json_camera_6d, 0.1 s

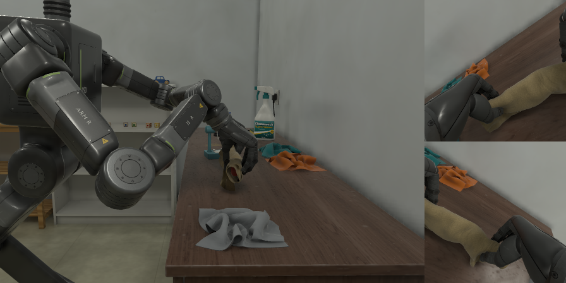R 77 69 931, -2 94 33, 100 -1 7, 28, tips 25 11 126, 18 54 126, 4 55 129, -12 53 121, -27 48 109. L 70 38 1114, 1 100 10, -100 2 -8, 12, tips 14 -26 125, 21 -55 127, 4 -52 127, -12 -45 121, -27 -49 109. Base. Camera 1108, 1 -98 -18
{"right": {"position": [0.077, 0.069, 0.931], "rotation": [-0.064, -0.334, 0.940, 0.998, -0.005, 0.066], "gripper": 0.028, "thumb": [0.025, 0.011, 0.126], "index": [0.018, 0.054, 0.126], "middle": [0.004, 0.055, 0.129], "ring": [-0.012, 0.053, 0.121], "little": [-0.027, 0.048, 0.109]}, "left": {"position": [0.070, 0.038, 1.114], "rotation": [0.076, 0.098, -0.992, -0.997, 0.016, -0.075], "gripper": 0.012, "thumb": [0.014, -0.026, 0.125], "index": [0.021, -0.055, 0.127], "middle": [0.004, -0.052, 0.127], "ring": [-0.012, -0.045, 0.121], "little": [-0.027, -0.049, 0.109]}, "base": [0.000, 0.000, 0.000]}

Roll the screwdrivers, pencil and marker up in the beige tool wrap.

{"right": {"position": [0.066, 0.074, 0.938], "rotation": [-0.098, -0.334, 0.938, 0.995, -0.011, 0.101], "gripper": 0.014, "thumb": [0.017, 0.049, 0.119], "index": [0.019, 0.036, 0.120], "middle": [0.005, 0.041, 0.123], "ring": [-0.012, 0.051, 0.120], "little": [-0.027, 0.048, 0.109]}, "left": {"position": [0.053, 0.045, 1.122], "rotation": [0.107, 0.097, -0.990, -0.994, 0.019, -0.106], "gripper": 0.000, "thumb": [0.017, -0.051, 0.118], "index": [0.020, -0.040, 0.122], "middle": [0.005, -0.043, 0.122], "ring": [-0.012, -0.045, 0.121], "little": [-0.027, -0.049, 0.109]}, "base": [0.000, 0.000, 0.000]}
